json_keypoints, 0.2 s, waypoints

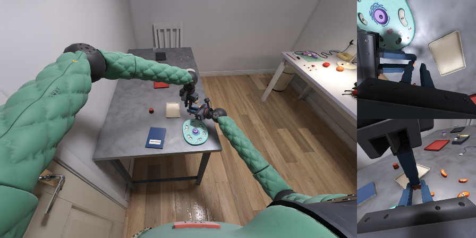R 803 -222 74, 70 63 -34, 67 -74 -1, 21. L 816 -210 95, 0 -1 -100, 74 67 -1, 19. Camera 142 -20 768, 65 -12 -75, -18 -98 0
{"right": {"points": [719.0, -297.1, 114.6, 789.1, -206.2, 73.8, 816.6, -236.9, 73.5]}, "left": {"points": [816.4, -208.9, 214.6, 830.7, -196.4, 94.5, 801.5, -222.9, 94.7]}}

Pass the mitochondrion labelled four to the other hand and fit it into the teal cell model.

{"right": {"points": [719.1, -296.9, 114.6, 789.7, -206.7, 73.8, 816.2, -236.2, 73.6]}, "left": {"points": [813.0, -212.1, 210.7, 827.3, -199.6, 90.5, 798.2, -226.1, 90.8]}}
